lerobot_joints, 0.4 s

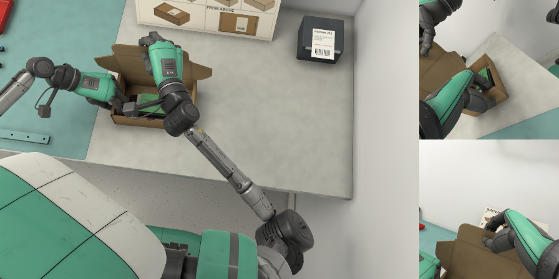R joints 29 27 -46 114 -13 -38 70, 541 31 1033, 57 52 -63, 73 2 68, 9, tips 15 34 124, 24 58 125, 6 57 125, -10 40 66, -22 39 60. L joints 35 42 -42 88 95 -65 -70, 462 125 850, 3 -21 -98, -5 98 -21, 9, tips 15 -35 124, 24 -58 126, 6 -59 125, -10 -41 66, -22 -39 59. Torso joints 306. Base. Camera 49 -169 1829, 34 2 -94, 14 -99 3
{"right_j1.pos": 28.6, "right_j2.pos": 26.7, "right_j3.pos": -45.8, "right_j4.pos": 114.4, "right_j5.pos": -13.4, "right_j6.pos": -37.9, "right_j7.pos": 69.8, "right_grip.pos": 9, "right_thumb_x.pos": 15.0, "right_thumb_y.pos": 33.8, "right_thumb_z.pos": 124.0, "right_index_x.pos": 23.8, "right_index_y.pos": 58.2, "right_index_z.pos": 125.5, "right_middle_x.pos": 6.4, "right_middle_y.pos": 57.2, "right_middle_z.pos": 125.2, "right_ring_x.pos": -10.0, "right_ring_y.pos": 39.8, "right_ring_z.pos": 65.7, "right_little_x.pos": -21.5, "right_little_y.pos": 38.8, "right_little_z.pos": 59.5, "left_j1.pos": 34.7, "left_j2.pos": 42.3, "left_j3.pos": -41.6, "left_j4.pos": 88.5, "left_j5.pos": 95.1, "left_j6.pos": -65.4, "left_j7.pos": -69.7, "left_grip.pos": 9, "left_thumb_x.pos": 15.2, "left_thumb_y.pos": -34.5, "left_thumb_z.pos": 124.5, "left_index_x.pos": 23.8, "left_index_y.pos": -57.9, "left_index_z.pos": 125.9, "left_middle_x.pos": 6.4, "left_middle_y.pos": -58.6, "left_middle_z.pos": 125.5, "left_ring_x.pos": -9.8, "left_ring_y.pos": -40.5, "left_ring_z.pos": 65.9, "left_little_x.pos": -21.5, "left_little_y.pos": -39.3, "left_little_z.pos": 59.4, "t1.pos": 305.9, "forward.pos": 0.0, "left.pos": 0.0, "turn_left.pos": 0.0}

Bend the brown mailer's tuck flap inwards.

{"right_j1.pos": 28.5, "right_j2.pos": 26.7, "right_j3.pos": -45.8, "right_j4.pos": 114.2, "right_j5.pos": -13.5, "right_j6.pos": -37.8, "right_j7.pos": 69.9, "right_grip.pos": 0, "right_thumb_x.pos": 15.4, "right_thumb_y.pos": 42.6, "right_thumb_z.pos": 121.7, "right_index_x.pos": 22.8, "right_index_y.pos": 53.0, "right_index_z.pos": 124.1, "right_middle_x.pos": 6.0, "right_middle_y.pos": 50.0, "right_middle_z.pos": 123.3, "right_ring_x.pos": -10.0, "right_ring_y.pos": 39.8, "right_ring_z.pos": 65.6, "right_little_x.pos": -21.3, "right_little_y.pos": 38.7, "right_little_z.pos": 59.6, "left_j1.pos": 34.8, "left_j2.pos": 42.3, "left_j3.pos": -41.6, "left_j4.pos": 88.4, "left_j5.pos": 95.1, "left_j6.pos": -65.4, "left_j7.pos": -69.8, "left_grip.pos": 0, "left_thumb_x.pos": 18.1, "left_thumb_y.pos": -60.5, "left_thumb_z.pos": 113.6, "left_index_x.pos": 21.2, "left_index_y.pos": -43.6, "left_index_z.pos": 120.0, "left_middle_x.pos": 5.6, "left_middle_y.pos": -45.2, "left_middle_z.pos": 119.1, "left_ring_x.pos": -9.8, "left_ring_y.pos": -40.5, "left_ring_z.pos": 63.4, "left_little_x.pos": -21.0, "left_little_y.pos": -39.3, "left_little_z.pos": 56.9, "t1.pos": 305.9, "forward.pos": 0.0, "left.pos": 0.0, "turn_left.pos": 0.0}
